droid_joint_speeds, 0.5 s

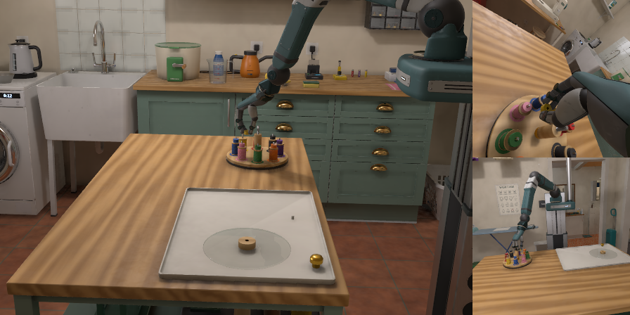R joints 32 66 90 -13 0, 592 -311 982, 0 0 -100, 85 -53 0, 13, tips 15 31 124, 24 59 126, 6 60 125. Torso joints 911. Base. Camera 399 1516 1469, 12 -94 -31, -99 -13 2

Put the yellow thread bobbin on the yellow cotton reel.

[0.15, 0.27, -0.59, 0.32, -0.01, 1.00, 0.000, 0.000, 0.000, 0.000, 0.000, 0.000, 0.000, 0.000, 0.000, 0.000, 0.000, 0.000, 0.000]
